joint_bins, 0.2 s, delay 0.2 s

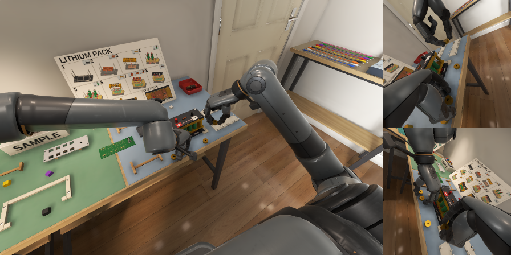R joints 6 49 11 130 76 -91 -16, 471 -278 101, 1 1 -100, 64 77 1, 13, tips 17 31 123, 25 61 124, 6 59 125, -14 43 56. L joints 99 33 -95 102 -118 47 -115, 446 -133 16, 1 1 -100, -76 65 0, 33, tips 16 -22 124, 26 -71 125, 6 -72 125, -13 -40 67. Torso joints 551. Base. Camera 124 -32 504, 63 -27 -73, -40 -92 0

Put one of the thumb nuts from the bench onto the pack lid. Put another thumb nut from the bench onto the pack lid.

128 128 128 128 128 128 128 0 128 128 128 128 128 128 128 128 128 128 128 128 128 128 128 128 128 128 128 55 128 126 128 128 130 128 128 130 128 128 128 128 128 128 128 128
